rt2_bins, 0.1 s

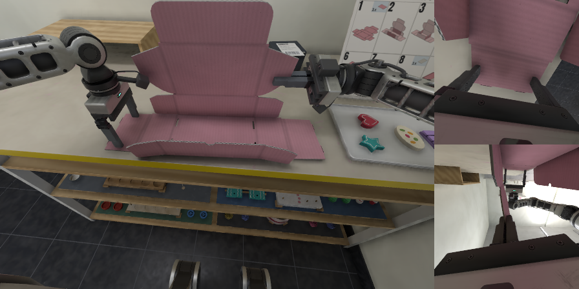R 513 -103 142, -5 100 -1, -96 -5 -27, 2. L 447 288 15, 0 0 -100, -100 -2 0, 108. Base. Head 5 50. Camera 115 6 361, 64 6 -76, 9 -100 0

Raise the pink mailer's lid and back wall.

0 133 128 129 128 139 126 247 128 128 128 128 128 128 5 128 128 128 128 128
